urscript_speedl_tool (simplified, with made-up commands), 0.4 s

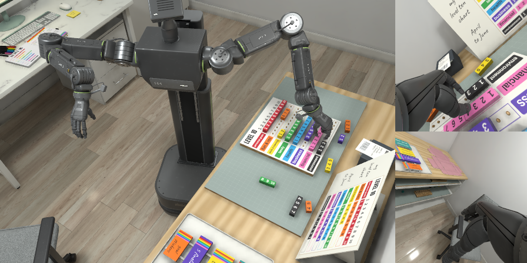R -504 1016 958, 0 100 0, -21 0 -98, 81, tips 13 -10 103, 18 89 104, 3 90 105, -11 90 102, -24 88 86. L 435 1202 1009, 0 100 0, -84 0 54, 13, tips 12 -22 105, 13 -58 106, 5 -37 61, -8 -32 55, -18 -33 49. Base. Camera 2099, -6 75 66, 100 8 0

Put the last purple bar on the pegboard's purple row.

right: speedl(in_tool([0.001, 0.000, 0.000, 0.00, 0.00, 0.00]), a=5)
right: rq_move(0)
right: set_thumb([0.000, 0.000, 0.000])
right: set_index([0.000, 0.000, 0.000])
right: set_middle([0.000, 0.000, 0.000])
right: set_ring([0.000, 0.000, 0.000])
right: set_little([0.000, 0.000, 0.000])
left: speedl(in_tool([-0.142, -0.141, 0.008, -0.01, 0.01, -0.09]), a=5)
left: rq_move(212)
left: set_thumb([0.000, 0.000, 0.000])
left: set_index([0.000, 0.000, 0.000])
left: set_middle([0.000, 0.000, 0.000])
left: set_ring([-0.002, -0.001, 0.002])
left: set_little([0.000, 0.000, 0.003])
set_base([0.000, 0.000, 0.000])
